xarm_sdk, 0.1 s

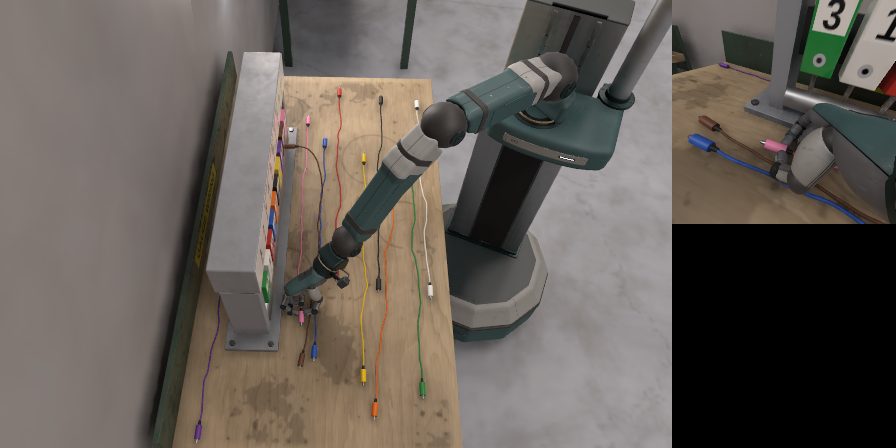R 710 -368 -3, 48 20 -86, 40 -92 1, 1, tips 18 34 106, 18 57 108, 7 44 67. Base. Camera 1209 -47 1340, -49 -22 -84, -41 91 0
arm.set_servo_cartesian([710.3, -367.8, -3.4, 179.6, -31.2, 23.7])
arm.set_gripper_position(12)
arm.move_thumb(17.7, 34.3, 105.7)
arm.move_index(18.5, 57.4, 107.6)
arm.move_middle(6.6, 43.7, 66.8)
base.move(0.0, 0.0, 0.0)

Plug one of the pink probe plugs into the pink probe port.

arm.set_servo_cartesian([710.3, -367.8, 2.4, 179.6, -31.2, 23.7])
arm.set_gripper_position(0)
arm.move_thumb(18.7, 45.2, 100.7)
arm.move_index(20.4, 46.5, 101.6)
arm.move_middle(6.6, 43.7, 63.8)
